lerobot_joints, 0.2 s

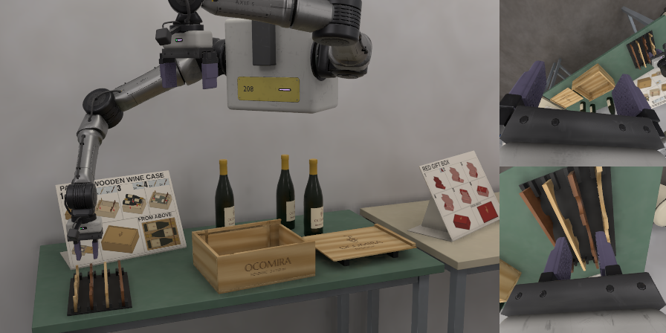R joints 57 50 -102 76 75 -49 -7, 470 -393 151, -1 0 -100, 66 -76 -1, 36. L joints 105 22 -91 74 102 -98 52, 607 110 663, 0 0 -100, 0 -100 0, 94. Torso joints 695. Base. Camera 1602 873 748, -83 -52 -21, -52 85 -2
{"right_j1.pos": 56.9, "right_j2.pos": 50.4, "right_j3.pos": -102.3, "right_j4.pos": 76.5, "right_j5.pos": 75.1, "right_j6.pos": -49.3, "right_j7.pos": -7.0, "right_grip.pos": 38, "left_j1.pos": 104.7, "left_j2.pos": 22.1, "left_j3.pos": -90.8, "left_j4.pos": 73.8, "left_j5.pos": 101.8, "left_j6.pos": -98.2, "left_j7.pos": 52.5, "left_grip.pos": 100, "t1.pos": 694.7, "forward.pos": 0.0, "left.pos": 0.0, "turn_left.pos": 0.0}

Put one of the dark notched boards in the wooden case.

{"right_j1.pos": 53.8, "right_j2.pos": 47.0, "right_j3.pos": -103.6, "right_j4.pos": 69.7, "right_j5.pos": 75.9, "right_j6.pos": -44.5, "right_j7.pos": -13.1, "right_grip.pos": 38, "left_j1.pos": 104.6, "left_j2.pos": 22.1, "left_j3.pos": -90.9, "left_j4.pos": 73.8, "left_j5.pos": 101.8, "left_j6.pos": -98.1, "left_j7.pos": 52.4, "left_grip.pos": 100, "t1.pos": 695.4, "forward.pos": 0.0, "left.pos": 0.0, "turn_left.pos": 0.0}
